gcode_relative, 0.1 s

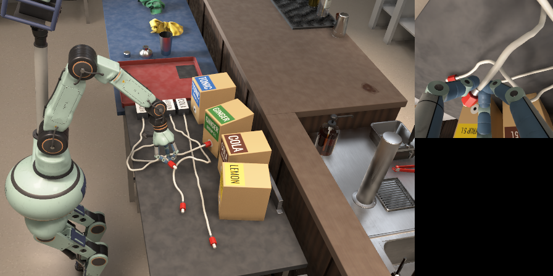R 432 -84 131, 17 -28 -94, 90 43 4, 3, tips 0 -16 146, 1 3 146, -7 5 141. Base. Camera 194 -1452 1504, 21 72 -67, 97 -23 7

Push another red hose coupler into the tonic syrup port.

G91 G1 X3.8 Y19.8 Z0.1 A-0.1 B0.1 C3.9 S43.1
